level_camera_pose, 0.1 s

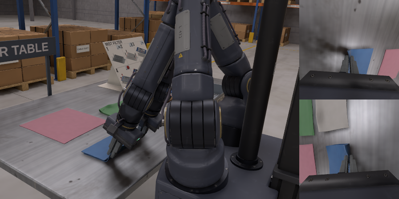R -7 460 941, -21 89 40, 79 39 -47, 4. L -96 460 791, -34 92 20, -79 -40 46, 4. Base. Camera 491, 2 33 94, 100 -5 0
R498615485479589540579539453004 L476615448466592520421460546004 B500500500

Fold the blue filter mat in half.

R499616485478589541579541453002 L477616447465591520421460546000
